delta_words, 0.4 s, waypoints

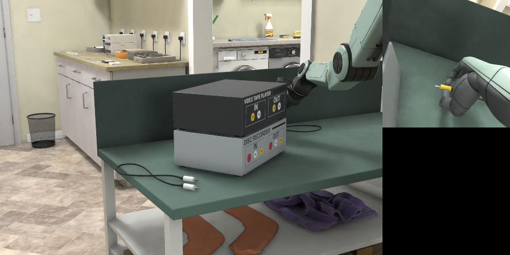R 267 409 1739, -29 95 -12, -32 2 95, 1, tips 22 40 128, 24 68 131, 8 52 78, -13 50 70. Base. Camera 440, 0 22 98, 100 2 0

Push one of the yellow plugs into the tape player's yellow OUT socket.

R right 44 up 28 near 37 tipnear 5 cw 11 close 1t501509496i502492496m500502498r500502498
